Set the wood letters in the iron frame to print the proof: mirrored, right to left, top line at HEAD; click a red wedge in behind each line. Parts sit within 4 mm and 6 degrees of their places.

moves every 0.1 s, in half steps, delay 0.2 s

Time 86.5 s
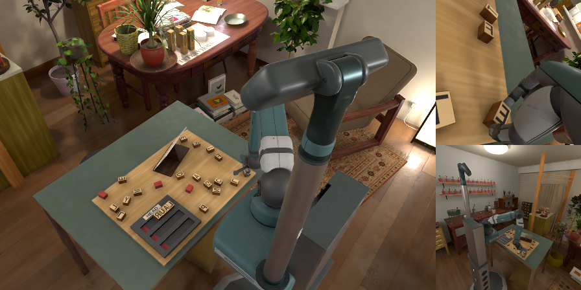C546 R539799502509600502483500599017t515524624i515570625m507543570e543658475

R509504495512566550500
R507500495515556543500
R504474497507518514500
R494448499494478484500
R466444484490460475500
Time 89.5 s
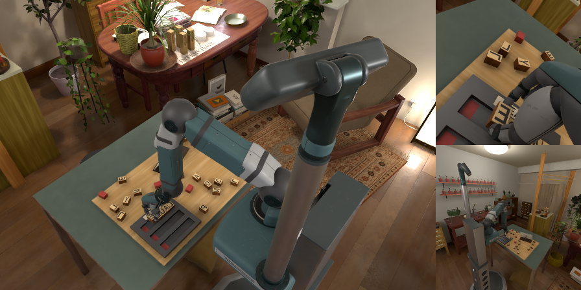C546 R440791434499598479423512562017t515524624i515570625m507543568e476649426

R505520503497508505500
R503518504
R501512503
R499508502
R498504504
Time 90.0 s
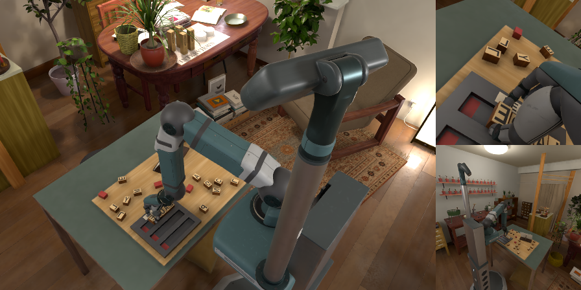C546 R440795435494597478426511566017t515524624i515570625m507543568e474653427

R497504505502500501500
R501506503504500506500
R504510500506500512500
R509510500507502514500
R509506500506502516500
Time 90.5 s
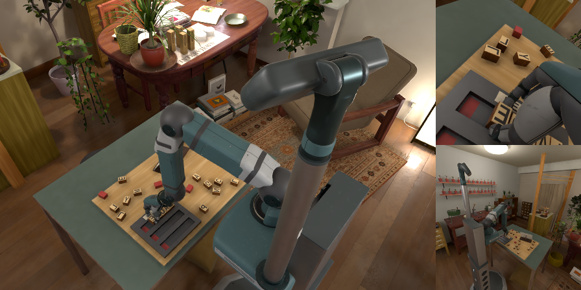C546 R440796436493598479425508566018t515524624i515570625m507543568e474656427

R507502499504500511500
R503500499
hold
R500500500500500500500
Rt501504500i500497499
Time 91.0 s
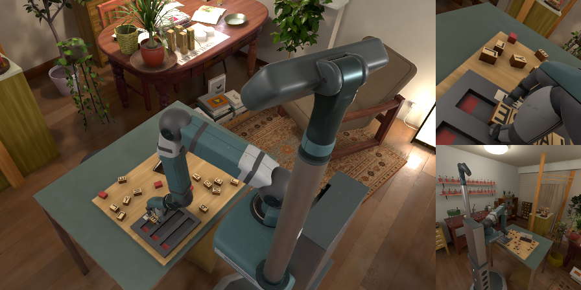C546 R441798436483597484425498567018t515524624i515570625m507543568e473660428

Rt500501500i500499500
Rt500499500i500501500
Rt500496500i500503500
R500494500
R495472502
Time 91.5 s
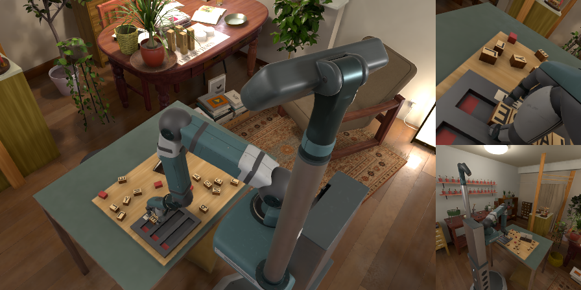C546 R441798436483597484425498567019t515523624i515571626m507543568e473660428

R481450507503496499500t500496500i500504500m500500502
R448452517507488495500i500504500m500500504
R414468528511478490500t500497500m500500505
R388484535517472488500
R379494540517470488500m499500502
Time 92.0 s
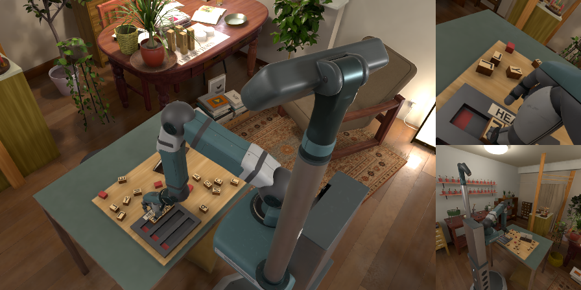C546 R436790437485598485423498563026t515518624i515576625m507543570e475652427

R379500540517470488500
R384504538516472490500
R410514530514478493500
R442524519509484495500
R473520509505492498500
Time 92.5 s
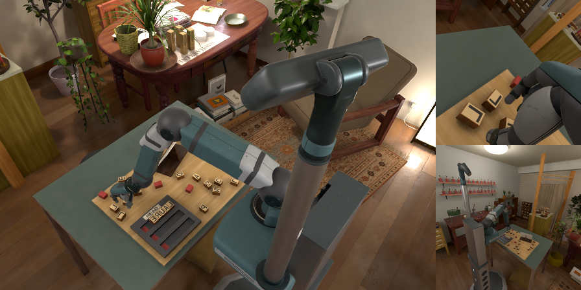C546 R405789448499600498409500541028t515517624i515577625m506543574e472658425

hold
hold
hold
R497514496
R495526496t500505500i500495500
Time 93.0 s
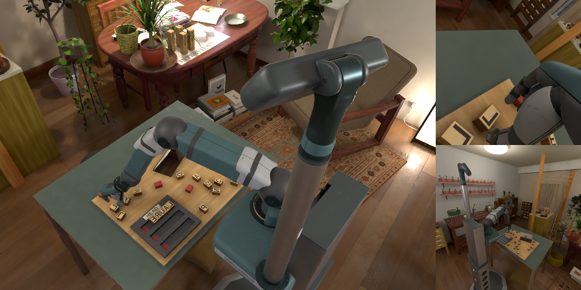C546 R398792451501600503406500534028t515517624i515577625m506543574e470665426

R495530496
R497526496i500495500
R499516497t500504500i500495500
Rt500504500i500495500
R500502500500500500500i500495500
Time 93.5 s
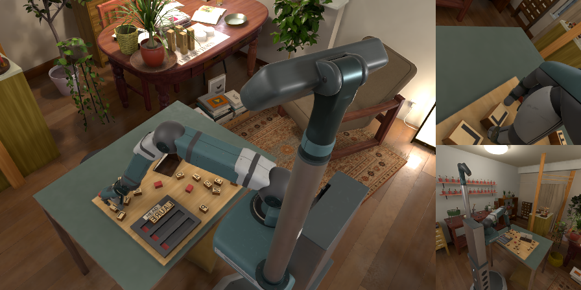C546 R397798450501600502406500534022t515521624i515573625m506543574e468670425

Rt500501500i500497500
Rt500503499i500496499m500500498
Rt500505499i500494499m500500497
R500500500497504501500
R503500504481530511500m500500497
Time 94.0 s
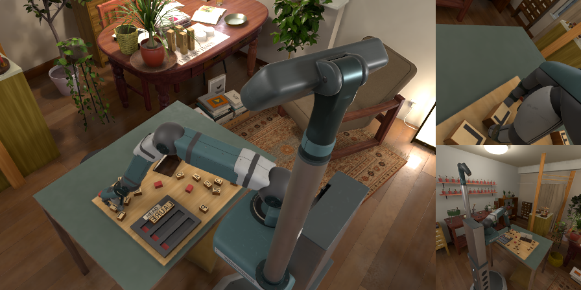C546 R397799450501600502406500534019t515523624i515570626m506543573e468671425

R505502507463558522500
R508504506457568530500m500501498
R508500506461560530500
R504472502489520510500
R504444497512478488500
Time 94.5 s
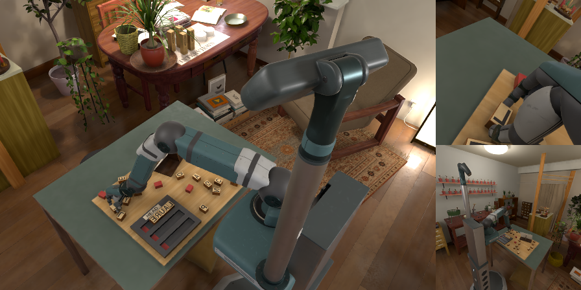C546 R397799450481596480427499568018t515523624i515569626m506544569e469671427

R530444479519466478500
R565462462512474479500
R592482451503484484500
R605494444499492488500
R610500442496496489500
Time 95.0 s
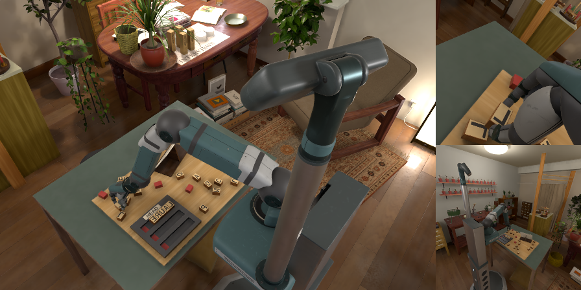C546 R407788445492598485419503558019t515523624i515569626m506544568e472659425

R607504443496498489500
R586512455495498491500
R558518468497498492500
R528514482
hold
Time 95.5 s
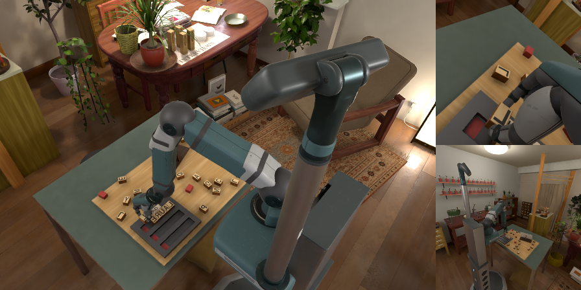C546 R433790431501598482417511555019t515523624i515569626m506544568e475649422

hold
hold
R500508500499502502500
R502516501498504504500
R504518502499504502500
R503516504
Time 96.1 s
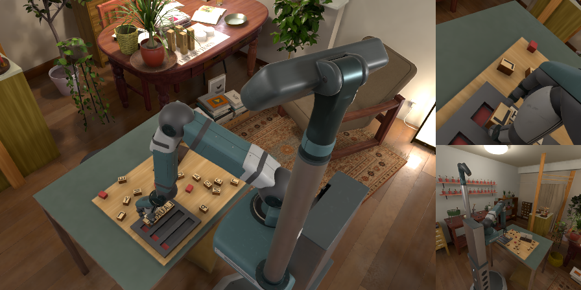C546 R436791430502598481417512555019t515523624i515569626m506544568e474650422

R501512503
R499508502
R497506501
R496504503501500503500
R500506504503502508500
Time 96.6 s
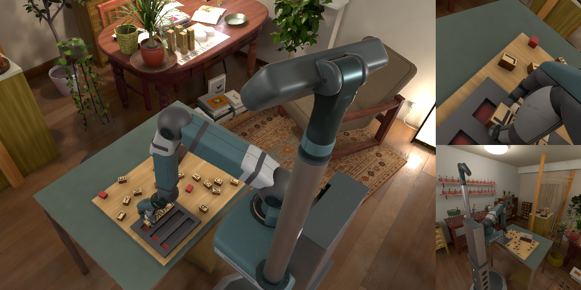C546 R436795430501598481418512556019t515523624i515569626m506544568e473653423

R505510503505502513500
R511510501506502516500
R511508501507500514500
R506504501505500509500
hold
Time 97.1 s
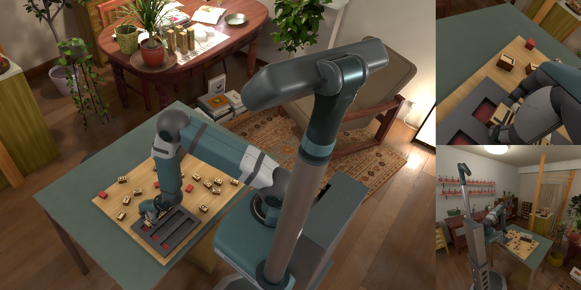C546 R436797431492598484418503558019t515523624i515569626m506544568e472657424

hold
Rt500504499i501497499
R500498500498502499500t500501500i500499500
Rt500499500i500501500
R500494500500500500500t500496500i500503500
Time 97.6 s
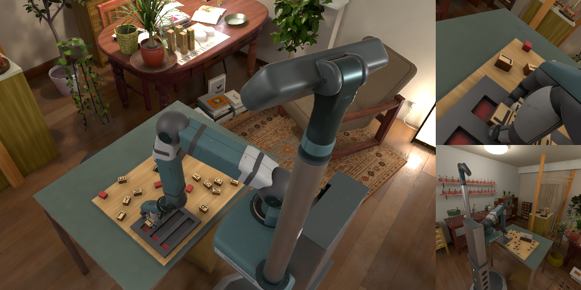C546 R437798431489598485418499558019t515523624i515569626m506544568e471659424

R498472504502498501500t500496500i500504500
R492450512507492499500t500499500i500501500
R478452542524476496500t500497500i500506500m500500502
R460468574542460491500
R449486593553450487500i500504500m500500505
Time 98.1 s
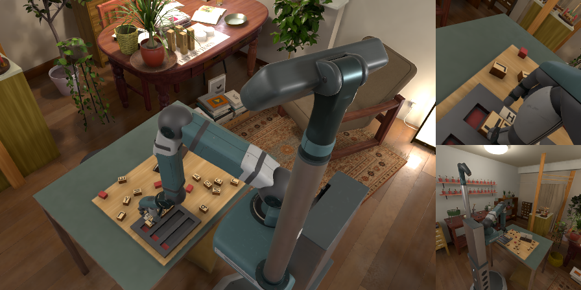C546 R436791433490599489416497554024t515519624i515572626m506544568e473653424

R445498600558446486500
R448504604561444483500
R450508600560448482500m500500501
R463518578546460487500
R476526551530474492500
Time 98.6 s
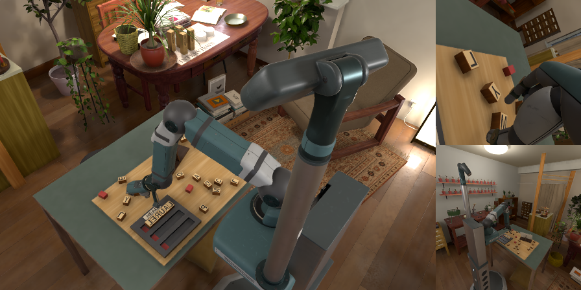C546 R422788460497593536400494507029t515517624i515577626m506544574e476654431

R491520524517488497500
hold
hold
R501500498500500500500
R500502500
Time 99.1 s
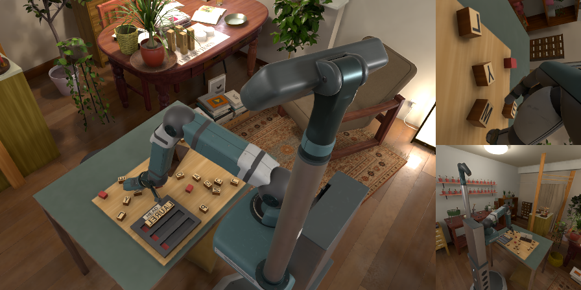C546 R418792470494585553401500489029t515517624i515577626m506544574e475663435

R500514500
R500526500t500505500i500494500
R500530500
R500526500t500505500i500494500
R500516500t500504500i500493500
Rt500504500i500493500
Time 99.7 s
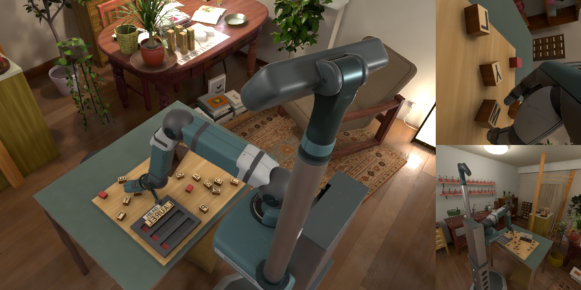C546 R418797470494585553401500489024t515520624i515573626m506544574e474667435

Rt500499500i500498499
Rt501503499i501495498m500500499
Rm500500497
Rt500506499
R500500500496504500500i500496500m500500497
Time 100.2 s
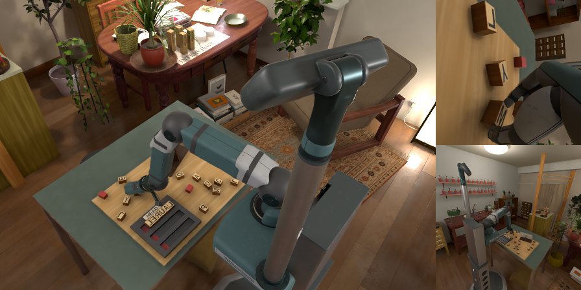C546 R417799470494585553401500489020t515521624i515569625m506544574e473668435

R498500504479518499500t500505500m500500497
R497498507461536499500
R497498510454548503500
R498498508452556508500
R500498509454562513500
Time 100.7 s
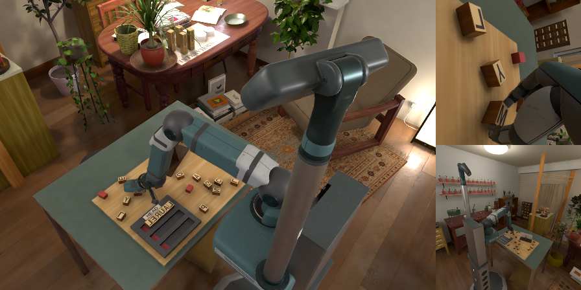C546 R417799471501591540400500503019t514522624i515569626m506544569e474667436

R502500510454566518500
R505502509457566524500
R505502507460566528500
R508502506465564532500
R506498505471554533500
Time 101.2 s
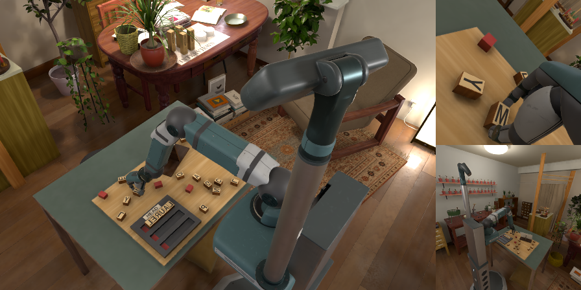C546 R417799471498600498418500557019t515522625i515568626m506544568e476667439

R504474502492516512500
R504448497511478485500
R527444480516466476500
R558458461511474481500
R585478447504486487500
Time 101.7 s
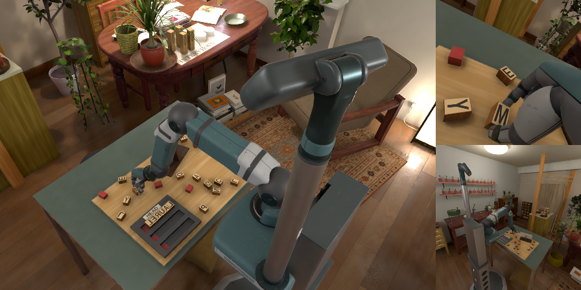C546 R418794471482597486436500577019t515522625i515568626m506544568e478662440

R600492439498494490500
R606500435495500491500
R606500435495502493500
R605502437495502493500
R602506440495502493500
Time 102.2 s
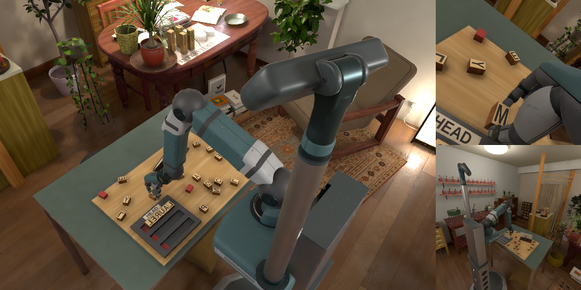C546 R441788458496599488427505568019t515522625i515568626m506544568e483648437

R581512452496502494500
R555518469496500494500
R527514484497500496500
R507506495
hold
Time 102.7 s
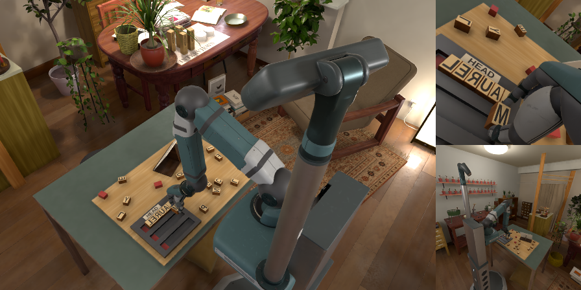C546 R464790444501599484429512569019t515522625i515568626m506544568e484647437

hold
R503510504497504501500
R505518507496508503500
R504520506499506502500
R503518504499504502500
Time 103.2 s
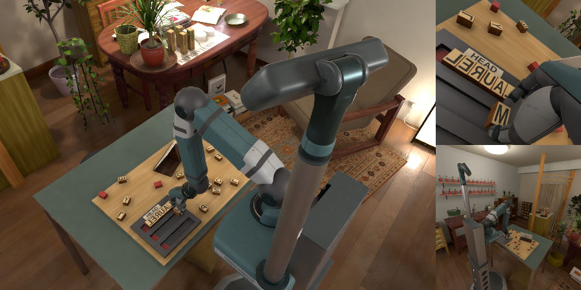C546 R465792443501599483430512570019t515522625i515568626m506544568e483649438

R501512503
R501508503
R498504504
R496504505502500501500
R501506503505500504500
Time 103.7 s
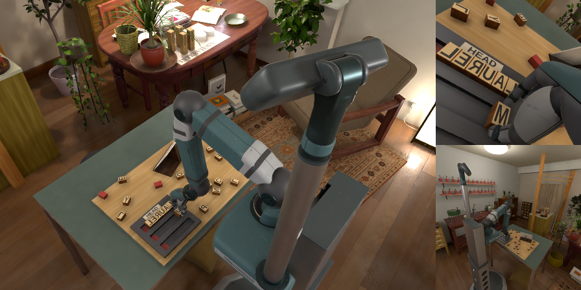C546 R466796444499598482432512573019t515522625i515568626m506544568e482653440

R506508501508500511500
R507508499509502513500
R507506499509502513500
R505502498
hold
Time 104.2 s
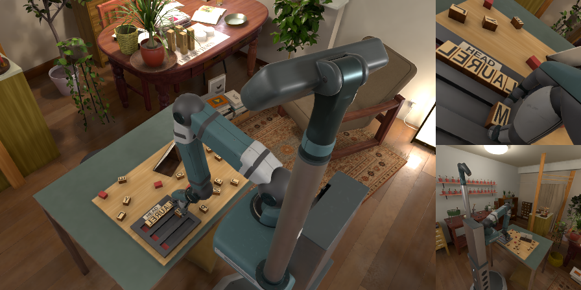C546 R466797445493599487432505573019t515522625i515568626m506544568e481657441

hold
hold
Rt501502500i500498500
R500500500502498501500t500499500i500499500
Rt500498500i500502500
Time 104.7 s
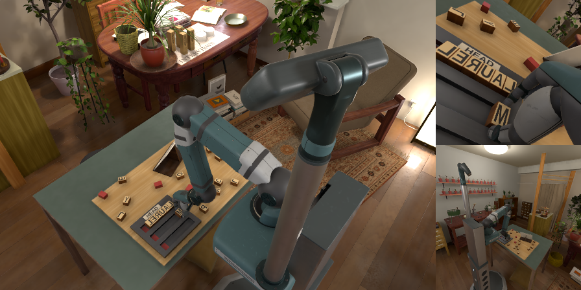C546 R467798445489599489432501573019t515522625i515568626m506544568e481659442

R500494500t500496500i500504500
R495472502501498498500t500496500i500505500
R482450505500494496500t500501500i500502500m500500502
R445452514501482489500t500503500m500500503
R407468522504470482500m500500504
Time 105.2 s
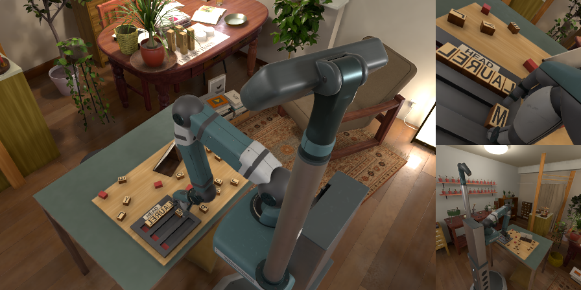C546 R466795445490599490431500572025t515518625i515572626m506544568e481657441

R382486528507462477500i500499499
R372496527505460476500m500500502
R369498528505460476500t500501500m500500502
R372498527505460476500
R372500527504460478500
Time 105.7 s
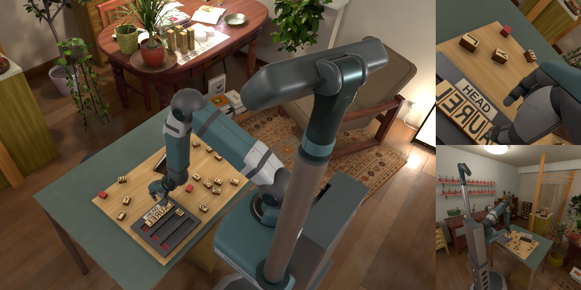C546 R443788451508599494415510552022t515521625i515572625m506544573e481647433

R374504526505462480500
R401512521503470484500
R434518513503480490500
R468512507502490496500
R490504502
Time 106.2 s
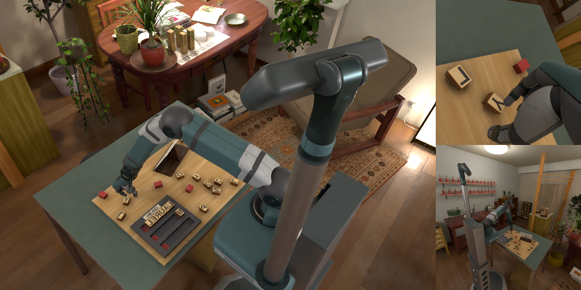C546 R412789458529596504406528521021t515522625i515572625m506544574e473661430

hold
hold
R498518499
R498534499t500506499i500496500
R500540500
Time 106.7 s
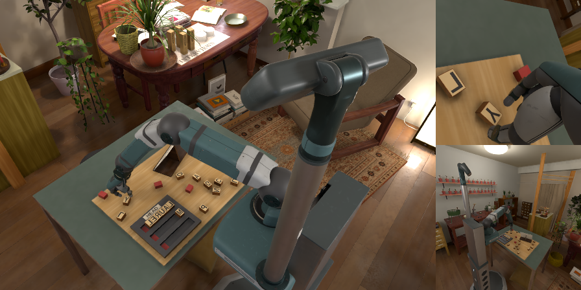C546 R408791459531595506406529517021t515522625i515572625m506544574e472666430

R500534500t500506499i500496500
R500520500t500504500i500496500
Ri500496500
Rt500503500i500496500
Rt500499500i499500500
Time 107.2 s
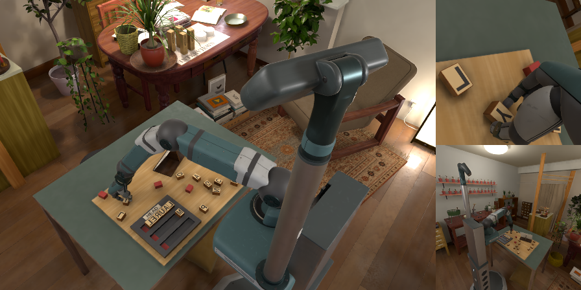C546 R407799459531595506406529517013t515528624i516568625m506544574e470673431

Rt500503499i500497499m500500498
Rm500500497
R500496500t500504499i500496499m500500497
R500472500m500500497
R504448500501494498500m500500497
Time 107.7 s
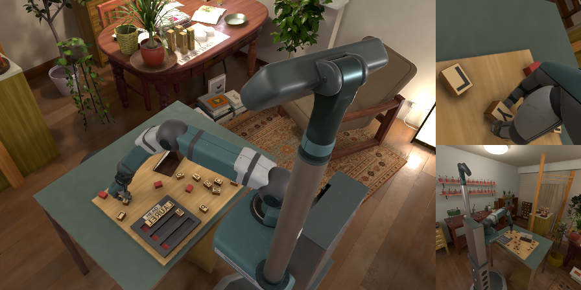C546 R407799459531595506406529517011t515529624i515566625m506544572e470673431

R525446503506468487500
R548460507512440475500
R562480510513420468500
R569496509511410468500
R571506509508412470500
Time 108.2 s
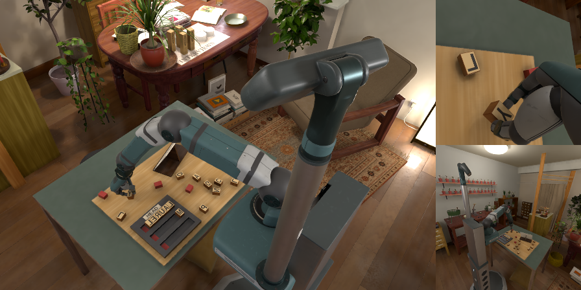C546 R414788461537590522409540491010t515529624i515565625m506544569e472663430

R564514510503422475500
R547528509500444482500
R526538506499468488500
R512542503498486495500
R504540502
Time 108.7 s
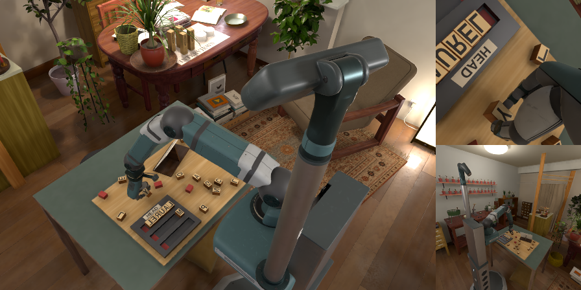C546 R429792464531581550443558442010t515529624i515565625m506544569e474661432

R500524500500500500500
R500508500
hold
hold
Rt500502500i501498500
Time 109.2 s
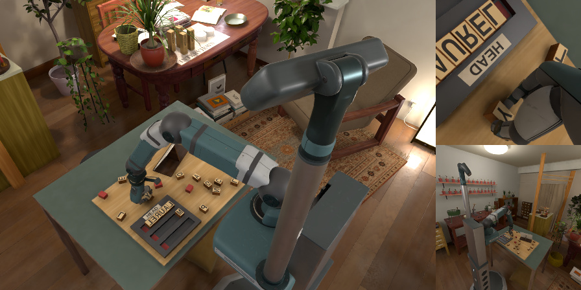C546 R430799464530580551446559439010t515529624i515565625m506544569e473667433

R500500500500502500500t500501500i500499500
R500498500t500499500i500501500
Rt500497500i500503500
R500496500t500497500i500503500
R500490500t500497500
R499468502501506503500t500497500i500502500m500500502
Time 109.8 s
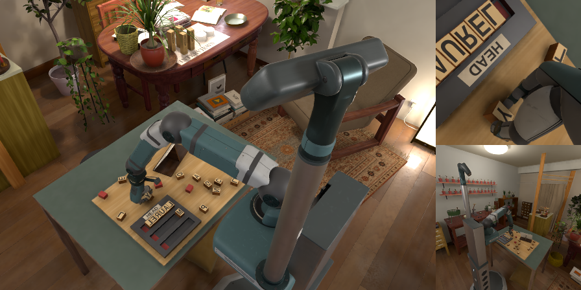C546 R430799464531581551446559440012t515528624i515566625m506544568e473667433

R501446503501518507500t500494500i500506500m500499503
R502450505503548517500t500492500i500508500m500499504
R505468509501578529500t500493500i500507500m500500502
R506486512498594537500m500501503
R507494512494596541500
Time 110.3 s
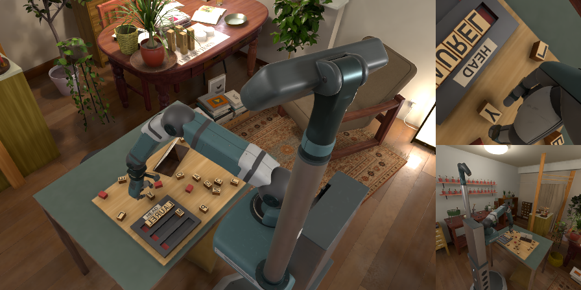C546 R430790464534582546433555451022t515521624i515573625m506543571e475659433

R509496513490594544500
R510496511487592547500
R513500511483590550500
R515506511480584550500
R514516509482566542500
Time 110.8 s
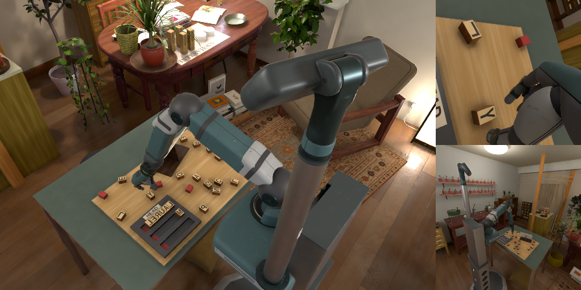C546 R432788466525596511405521524028t515517624i515577625m506544574e480652436

R511524505486544529500
R505520503492522516500
hold
hold
hold
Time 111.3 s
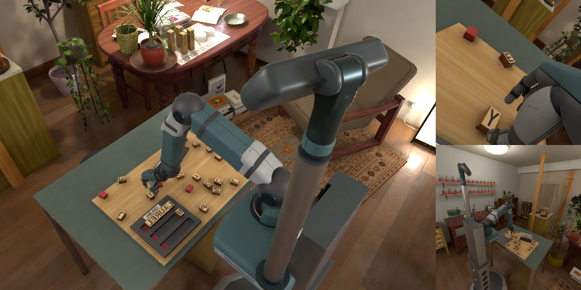C546 R433792467493599492427500568028t515517624i515577625m506544574e481655440

R499514502
R497526501501498498500t500506500i500496500
R496530500
R495526497500498500500i500496500
R495516496t500504500i500496500
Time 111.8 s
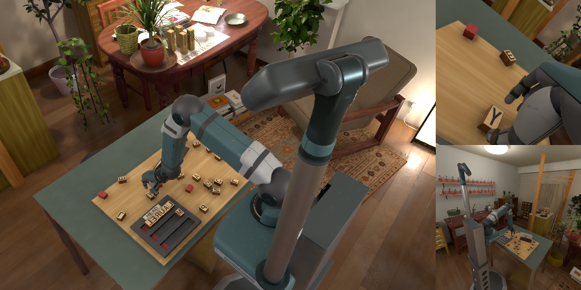C546 R433795468493599492427500568027t515518624i515576625m506544574e480658441

R499506497t500503500i500496500
Rt500503500i500496500
Rt501500500i500499500
Rt500502499i500497499m500500498
Rm500500497
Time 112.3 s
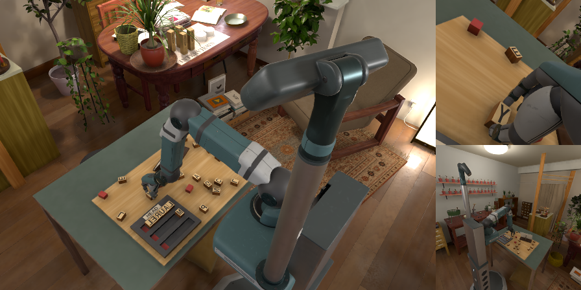C546 R432799467493599492426500568019t515524624i515571625m506544574e479661441

R500496500t500504499i500496499m500500497
R501474498i500497500m500500497
R507450495m500500497
R529450472497498496500t500504500
R554462448496498494500
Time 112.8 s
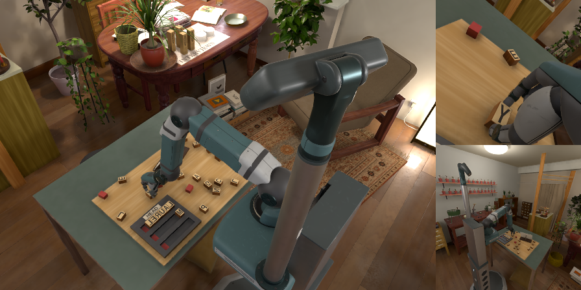C546 R433795467493599492426500567018t515524624i515570625m506544570e480659441

R570480432495496493500
R577494422495496491500
R581502419494494490500
R579504423494494490500
R561510436495494493500
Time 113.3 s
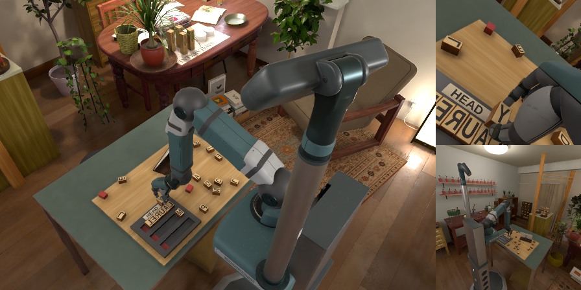C546 R449788451499599489424506565018t515524624i515571625m507544569e483647436

R541516455496496494500
R521514479
hold
R501500498
hold
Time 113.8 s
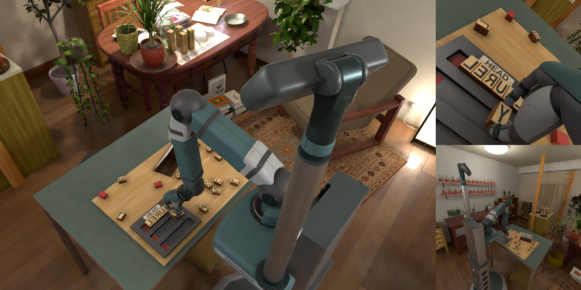C546 R462791439504599486423512562018t515524624i515571625m507544569e481647433

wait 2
R500510500
R502518501
R504520502
R503518504501502503500
R501514503
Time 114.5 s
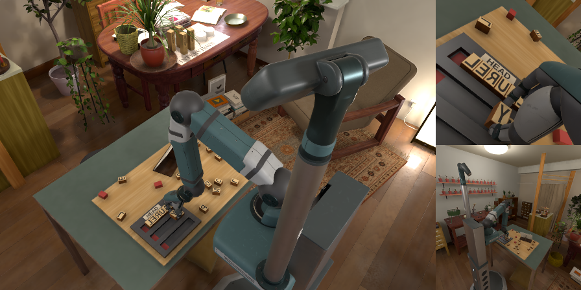C546 R462792439504599486423513562018t515524624i515571625m507544569e480649434

R499508502
R498504504
R498504504
R501506503504500506500
R504510502507500512500
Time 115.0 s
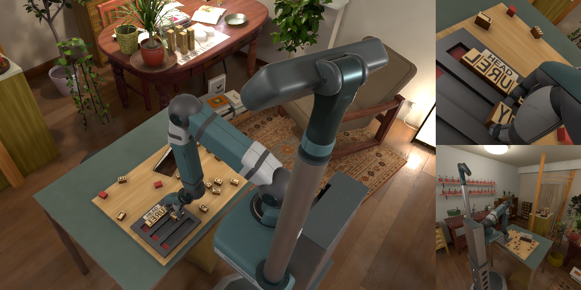C546 R462796440503599486423511563018t515524624i515571625m507544569e479653435

R507510499509500513500t499504499
R509506500507502512500
R506502501505502509500
R503502499
hold
